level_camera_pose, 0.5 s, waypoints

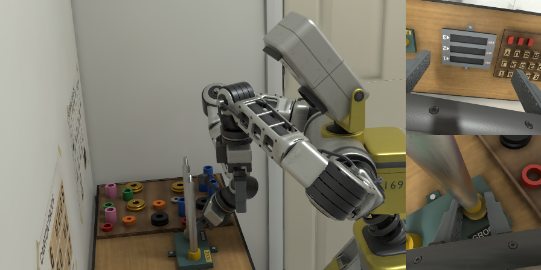R -76 906 1561, -70 69 15, 21 0 98, 30. L 47 624 1221, 0 100 0, 1 0 -100, 110. Base. Camera 945, -2 37 93, 100 5 0
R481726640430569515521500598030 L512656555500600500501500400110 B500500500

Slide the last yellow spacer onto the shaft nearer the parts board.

R481727640430569516522500597042
